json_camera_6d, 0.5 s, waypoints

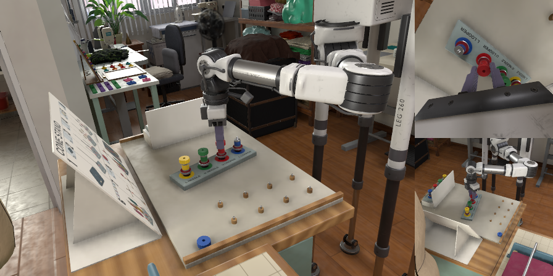R 37 11 932, 10 90 43, -6 44 -90, 28. Base. Camera 501, -10 -89 -44
{"arm": {"position": [0.037, 0.011, 0.932], "rotation": [0.993, -0.064, -0.097, -0.059, 0.441, -0.896], "gripper": 0.028}, "base": [0.000, 0.000, 0.000]}

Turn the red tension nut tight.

{"arm": {"position": [0.037, 0.010, 0.932], "rotation": [0.891, 0.118, -0.439, -0.444, 0.431, -0.785], "gripper": 0.043}, "base": [0.000, 0.000, 0.000]}
